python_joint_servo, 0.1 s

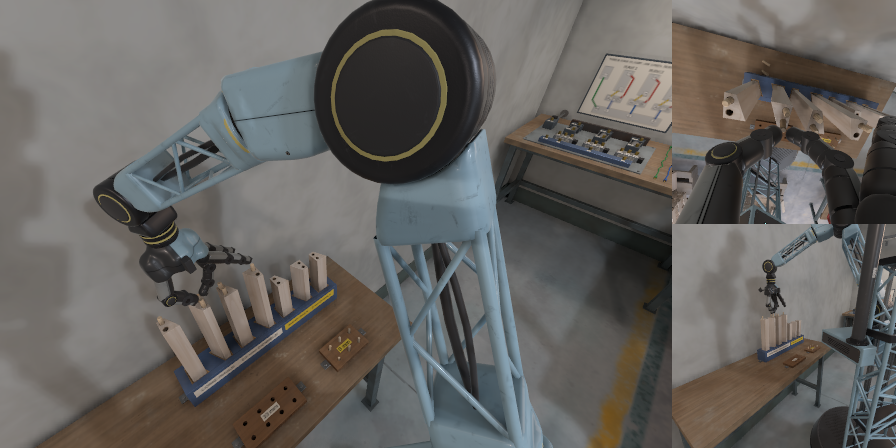R joints -21 23 34 103 -19 60 107, 491 446 354, 5 -6 -100, 71 -70 8, 4, tips 0 -15 176, 30 121 160, 0 12 179, -30 124 157. Torso joints 467. Base. Camera 25 193 908, 76 -10 -64, -13 -99 0
arm.servo_j([-0.371, 0.398, 0.588, 1.791, -0.336, 1.054, 1.871])
arm.gripper.move(0.004)
arm.move_thumb(0.000, -0.015, 0.176)
arm.move_index(0.030, 0.121, 0.160)
arm.move_middle(0.000, 0.012, 0.179)
arm.move_ring(-0.030, 0.124, 0.157)
torso.move(0.467)
base.move(0.000, 0.000, 0.000)

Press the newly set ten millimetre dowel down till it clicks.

arm.servo_j([-0.372, 0.399, 0.588, 1.792, -0.337, 1.054, 1.871])
arm.gripper.move(0.000)
arm.move_thumb(0.000, -0.010, 0.176)
arm.move_index(0.030, 0.125, 0.157)
arm.move_middle(0.000, 0.007, 0.178)
arm.move_ring(-0.030, 0.125, 0.157)
